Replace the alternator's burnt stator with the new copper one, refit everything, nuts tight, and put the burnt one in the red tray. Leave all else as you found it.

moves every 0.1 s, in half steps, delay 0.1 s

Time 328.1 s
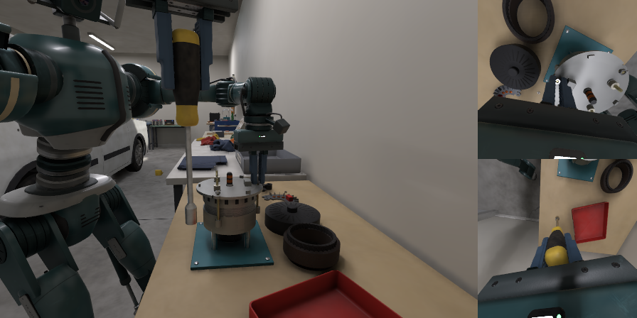C511 R489495323500600500589500545029e424459291 L515544392500600500400500503009e495485464

L500504500500610500500
L500504500500610500500
L500504500502610501500
L500504500502612501500
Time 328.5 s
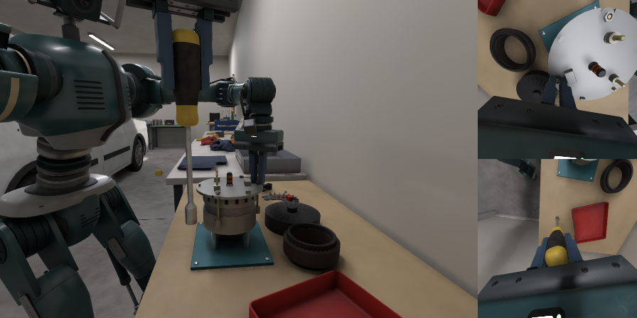C511 R489495323500600500589500545029e424459291 L515544392500600500433500575009e495485464

L500504500499612502500
L500504500499610502500
L500504500502612501500
L500504500502612501500
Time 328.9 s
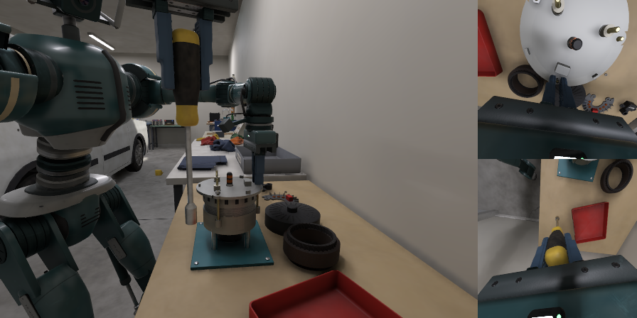C511 R489495323500600500589500545029e424459291 L515544392500600500499500600009e495485464

L500504500500610500500
L500504500500604500500
L500500500500566500500
L500496500
